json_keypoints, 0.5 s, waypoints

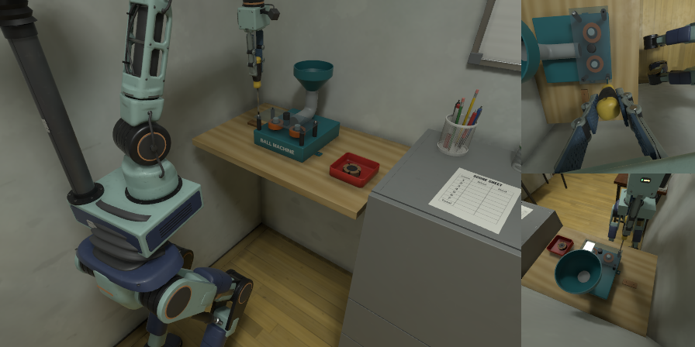R 496 -48 1088, 1 -1 -100, -100 -3 -1, 32. Base. Camera -446 -622 1425, 70 43 -57, 50 -86 -2
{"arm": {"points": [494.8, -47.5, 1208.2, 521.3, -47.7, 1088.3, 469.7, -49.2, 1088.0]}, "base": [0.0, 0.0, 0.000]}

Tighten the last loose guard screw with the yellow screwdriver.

{"arm": {"points": [499.1, -47.9, 1204.6, 507.8, -67.7, 1084.7, 489.9, -29.0, 1084.6]}}
